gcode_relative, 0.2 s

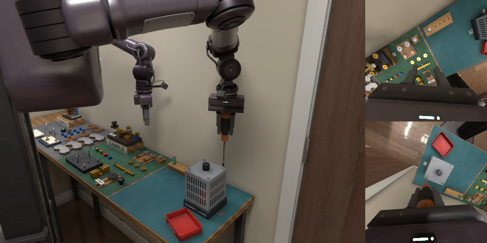R 514 7 302, 0 0 -100, -83 55 0, 29. L 314 341 248, 0 0 -100, -9 -100 0, 44. Base. Camera 116 -721 647, 30 88 -36, 94 -33 -1

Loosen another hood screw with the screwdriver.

T1 G91 G1 X-0.7 Y0.0 Z0.0 A-0.1 B0.0 C-23.7 S0.3
